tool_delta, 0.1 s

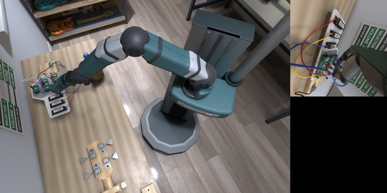R -469 811 460, -60 50 63, -62 21 -76, 0, tips 18 34 107, 19 53 109, 7 45 62. Base. Camera 1712, 3 90 43, 100 -3 0

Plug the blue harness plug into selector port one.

R494507512497491515499t501519488i505480484m500500500 B500500500
